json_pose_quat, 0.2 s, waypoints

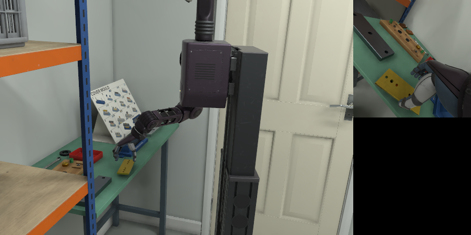R 348 -138 60, 0 0 -100, 100 -7 0, 64, tips 12 1 104, 18 77 105, 3 78 105, -11 78 102, -23 79 90. Base. Camera 122 1183 663, 1 -96 -30, -100 -2 4
{"arm": {"position": [0.348, -0.138, 0.060], "rotation": [0.002, -0.730, -0.683, 0.000], "gripper": 0.064, "thumb": [0.012, 0.001, 0.104], "index": [0.018, 0.077, 0.105], "middle": [0.003, 0.078, 0.105], "ring": [-0.011, 0.078, 0.102], "little": [-0.023, 0.079, 0.090]}, "base": [0.000, 0.000, 0.000]}

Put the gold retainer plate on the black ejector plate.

{"arm": {"position": [0.345, -0.139, 0.050], "thumb": [0.013, 0.001, 0.104], "little": [-0.023, 0.078, 0.090]}}
